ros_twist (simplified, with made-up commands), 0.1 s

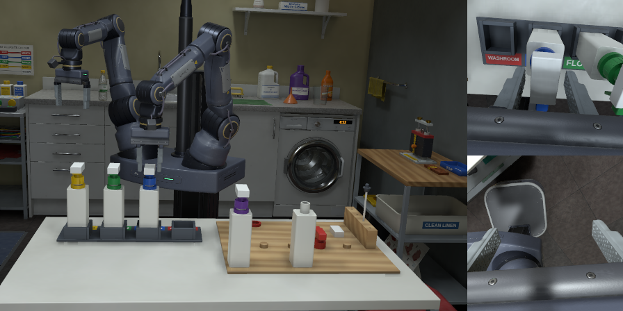R 307 -260 356, 0 0 -100, 0 -100 0, 110. L 484 170 224, 1 0 -100, 48 -88 1, 46. Base. Camera 1867 1034 635, -90 -38 -22, -40 91 5

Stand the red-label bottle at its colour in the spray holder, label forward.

right_twist: {linear: {x: 0.000, y: 0.000, z: 0.000}, angular: {x: 0.00, y: 0.00, z: 0.00}}
right_gripper: {position: 0.110}
left_twist: {linear: {x: 0.002, y: 0.014, z: 0.101}, angular: {x: -0.03, y: -0.02, z: 0.00}}
left_gripper: {position: 0.070}
cmd_vel: {linear: {x: 0.000, y: 0.000}, angular: {z: 0.00}}
